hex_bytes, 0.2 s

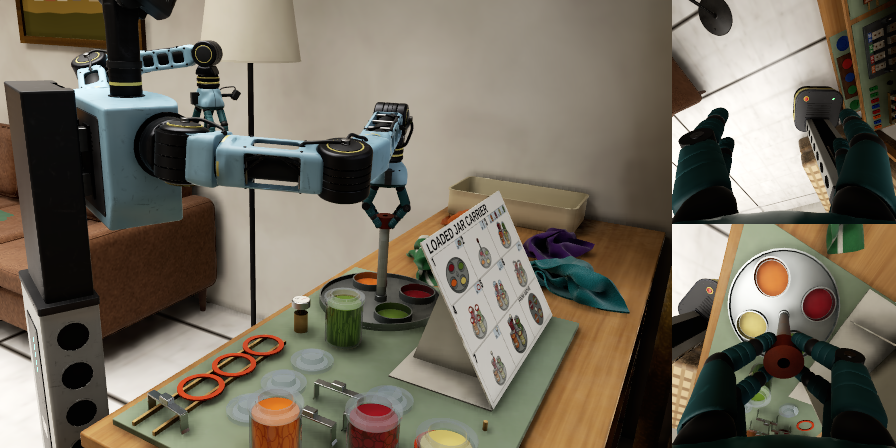R 120 402 1277, 0 100 0, 100 0 -7, 14, tips 19 -15 129, 19 15 129, -19 14 129, -19 -15 129. L -333 302 1654, 0 100 0, 57 0 -82, 112, tips 19 66 131, 19 -66 131, -19 -66 131, -19 66 131. Base. Camera 611, 1 31 95, 100 -3 0

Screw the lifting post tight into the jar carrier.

80080080080080DD68FFF800800800800800800800800800800800800800800800800800800000800800800800800800800800800800800800800800800
